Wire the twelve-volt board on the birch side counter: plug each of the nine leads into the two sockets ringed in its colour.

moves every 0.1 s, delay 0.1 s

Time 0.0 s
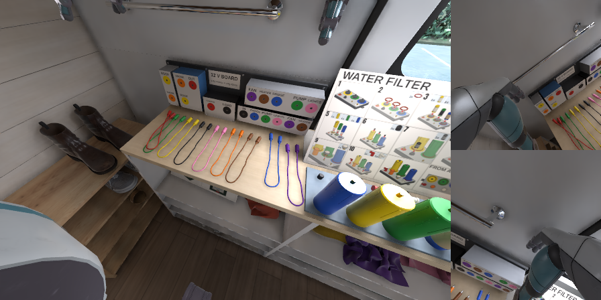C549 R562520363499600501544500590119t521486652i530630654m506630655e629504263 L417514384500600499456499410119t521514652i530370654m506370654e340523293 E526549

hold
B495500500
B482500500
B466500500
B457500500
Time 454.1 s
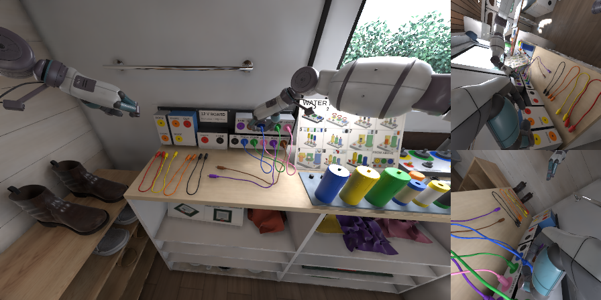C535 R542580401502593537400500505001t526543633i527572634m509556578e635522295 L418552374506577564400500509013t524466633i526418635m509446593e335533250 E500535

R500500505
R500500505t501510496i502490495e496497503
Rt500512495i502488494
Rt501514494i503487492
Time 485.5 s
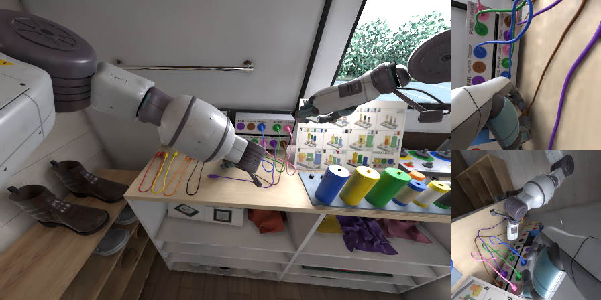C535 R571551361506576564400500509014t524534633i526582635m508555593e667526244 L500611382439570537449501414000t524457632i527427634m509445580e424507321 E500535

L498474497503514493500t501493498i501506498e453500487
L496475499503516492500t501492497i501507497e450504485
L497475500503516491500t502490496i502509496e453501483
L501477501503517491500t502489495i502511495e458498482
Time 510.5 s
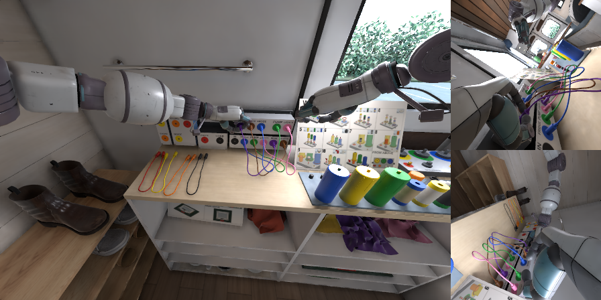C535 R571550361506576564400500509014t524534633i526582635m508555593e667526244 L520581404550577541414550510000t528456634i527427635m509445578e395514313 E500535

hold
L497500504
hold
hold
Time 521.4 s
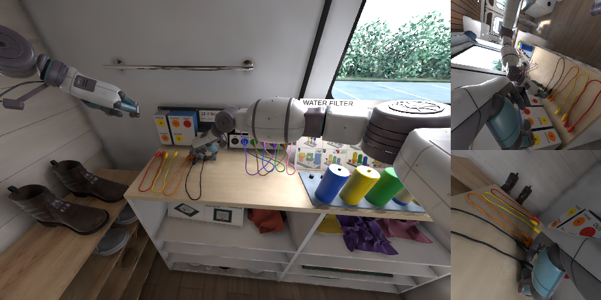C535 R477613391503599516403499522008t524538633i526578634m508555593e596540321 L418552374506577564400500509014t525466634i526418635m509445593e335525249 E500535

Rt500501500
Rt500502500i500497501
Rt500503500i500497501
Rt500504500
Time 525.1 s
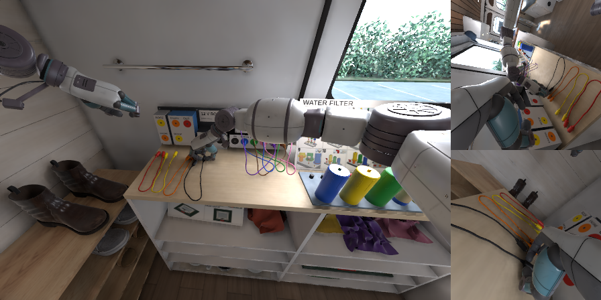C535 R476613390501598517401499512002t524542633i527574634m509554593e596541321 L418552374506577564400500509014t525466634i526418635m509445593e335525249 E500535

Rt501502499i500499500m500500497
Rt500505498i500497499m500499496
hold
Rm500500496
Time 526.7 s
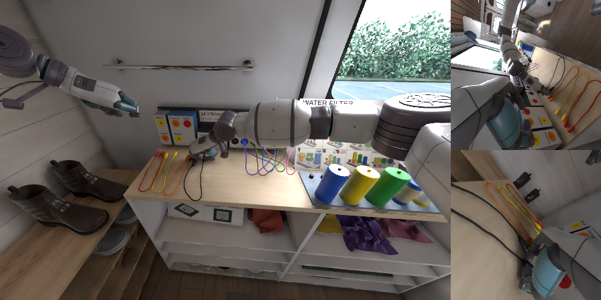C535 R476612390505591541401500512001t524543632i527573633m509555579e599536320 L418552374506577564400500509014t525466634i526418635m509445593e335525249 E500535

R501504500518500498500
R501505499519500498500
R500504500519500497500
R500504500515500498500
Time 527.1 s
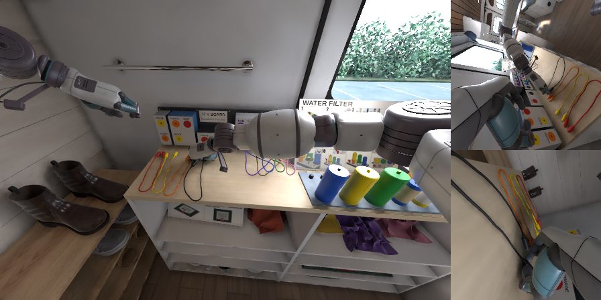C535 R477612391508576565401500512001t524543632i527573634m509555578e603543318 L418552374506577564400500509014t525466634i526418635m509445593e335525249 E500535

hold
R500504501503500499500
hold
hold
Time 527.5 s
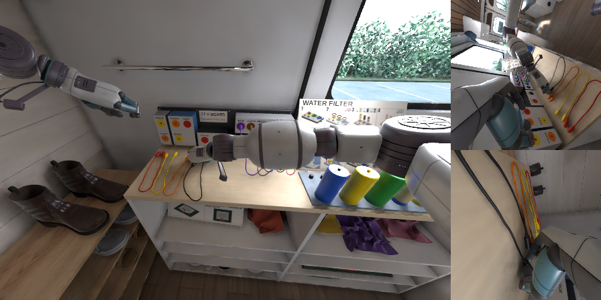C535 R477612391509569572401500512001t524543632i527573634m509555578e603547318 L418552374506577564400500509014t525466634i526418635m509445593e335525249 E500535

hold
R500498501t501509497i501492497m500500502
R500492501t502515494i503487494e502490500
R500485501t502517492i503485492m500500501e502486500
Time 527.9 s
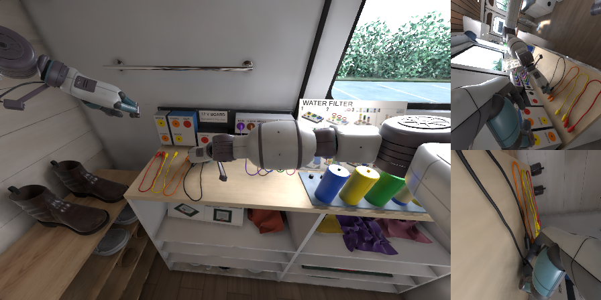C535 R477611391509569572401500512001t524543633i527573634m509555579e603545317 L418552374506577564400500509014t525466634i526418635m509445593e335525249 E500535

R500482500t501514494i502487494m500500499e501485500
R500481500t501509496i500490495m500501498
R500482500t502507497i501492496
R500483501
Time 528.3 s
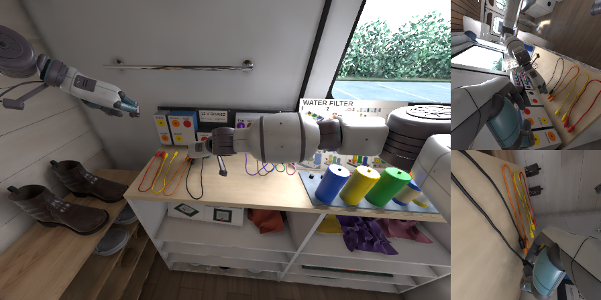C535 R477604391509568573401500512000t523544633i527573635m509556578e604540317 L418552374506577564400500509014t525466634i526418635m509445593e335525249 E500535

R500482501
R501481501
R502482500499500499500
R508487502496501495500e495471500
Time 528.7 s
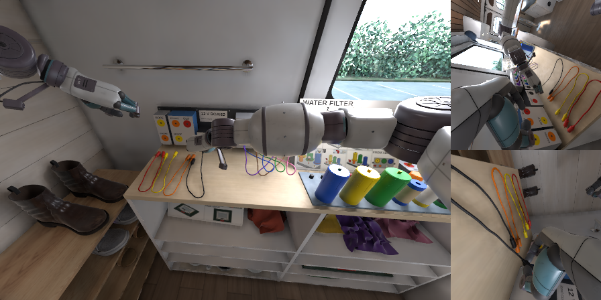C535 R477598391509568572401500512001t524544633i527573635m509556578e604536317 L418552374506577564400500509014t525466634i526418635m509445593e335525248 E500535

R514494504493501490500
R519499507490502487500t502508497i502491496m500499501
R522502507489502485500t502510496i502490495
R524503507489503484500t502512495i502488494
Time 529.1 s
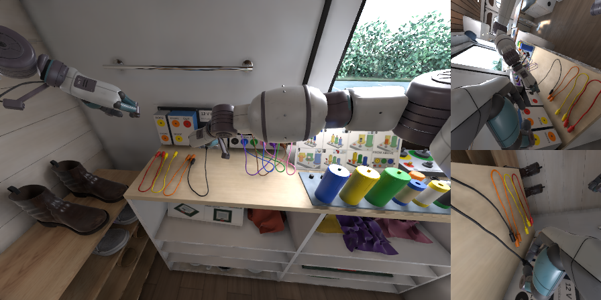C535 R482595392518572567402513513001t524544633i527573635m509556578e602524317 L418552374506577564400500509014t525466634i526418635m509445593e335525249 E500535

R523504506489503483500t502514493i502486492
R523505506489503482500t502516492i503485491
R522504507490503482500t503517491i504483490e476485505
R523505506490503482500e476488505
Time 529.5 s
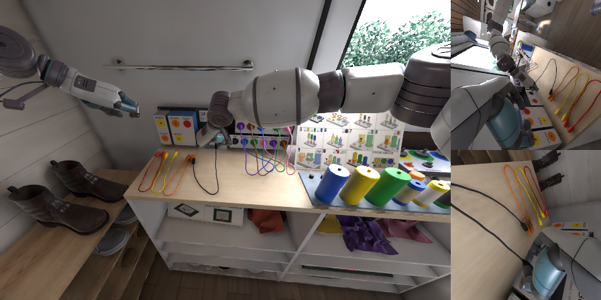C535 R493596394537575555408537512000t524544633i527573635m509555579e594515318 L418552374506577564400500509014t525466634i526418635m509445593e335525249 E500535

R522504506491503482500e476491505
R523505506492502481500e474494506
R522505507493502481500e472494506
R521506506493503482500
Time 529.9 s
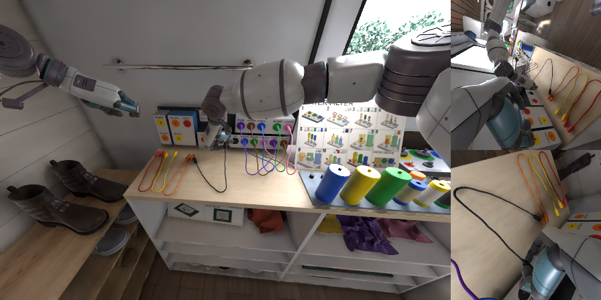C535 R504598396559568543422562508000t524544633i527573635m509555579e583510321 L418552374506577564400500509014t525466634i526418635m509445593e335525249 E500535

R519506505494503484500
R515506504496502487500
R511503503498501491500
R508502502498501493500t503515493i503485491
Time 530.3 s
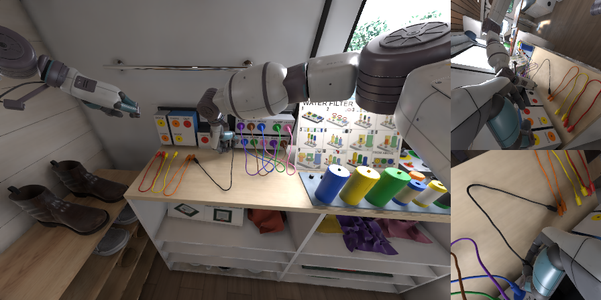C535 R512600398573558536436577505000t524544633i527573635m509555579e575511322 L418553374506577564400500509014t525466634i526418635m509445593e336525248 E500535

R507502501498501494500t502511495i502488493m500501499
Rt501507497i501492495m500501498
Ri501492496m500501499
hold
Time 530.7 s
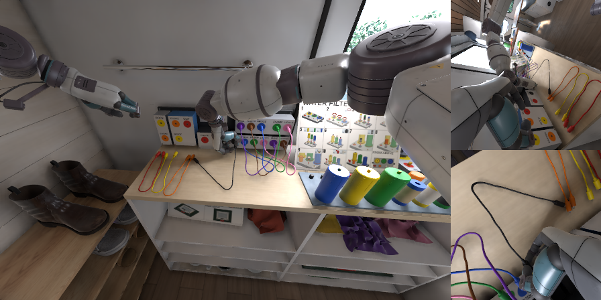C535 R514601398577554535442581504001t524543633i527573635m509556577e573511323 L418552374506577564400500509014t525466634i526418635m509445593e336525249 E500535

hold
R500501504502500500500
R499502508503501500500
R499503509503501500500
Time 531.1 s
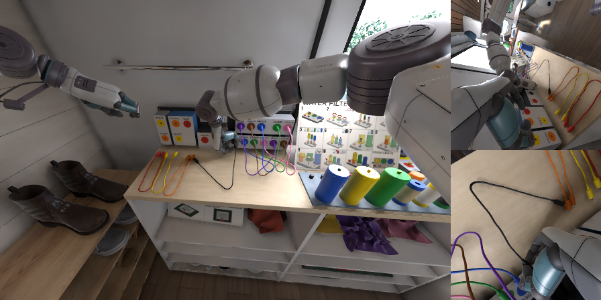C535 R514601400577553535442581506001t524543633i527573635m509557578e572512323 L418552374506577564400500509014t525466634i526418635m509445593e335525249 E500535

R499503509503501499500e497507502
R500502507e500509502
R500501506e501510502
R501500505e502507501
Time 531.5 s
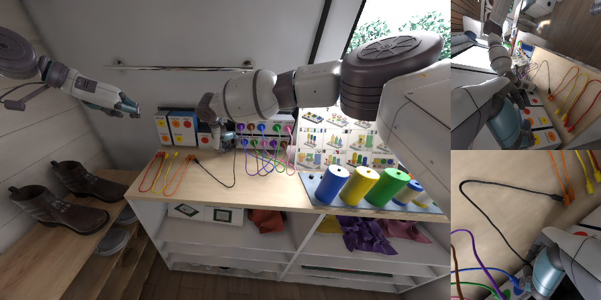C535 R514602403578551536442581509001t524543633i527573635m509557578e572516324 L418553374506577564400500509014t525466634i526418635m509445593e335526249 E500535

R501501504
Rt501508497i502491495m500499501
Rt501510496i502489494
Rt501512495i502488493
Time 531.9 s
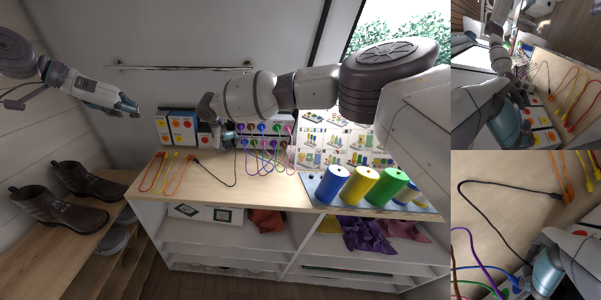C535 R514602404578551536442581509001t525543633i527573635m509556578e572516325 L418553374506577564400500509014t525466634i526418635m509445593e335525249 E500535

Rt502513494i503486492
Rt502515493i503485491
Rt502517492i504483490
Rt502520490i504480488
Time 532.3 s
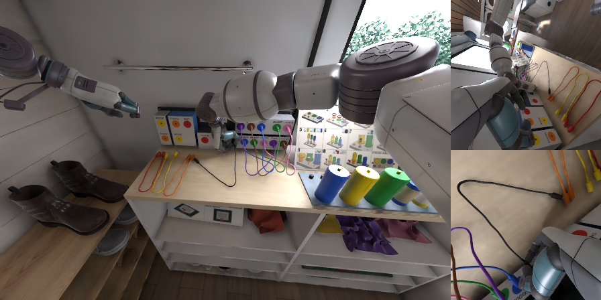C535 R514602404578551536442581509000t525543633i527572635m509556578e572516325 L418553374506577564400500509014t525466634i526418635m509445593e335525249 E500535

Rt504526485i506476483
Rt504527484i506475482
R500500503t504528484i506474481
R500499504
R501499505
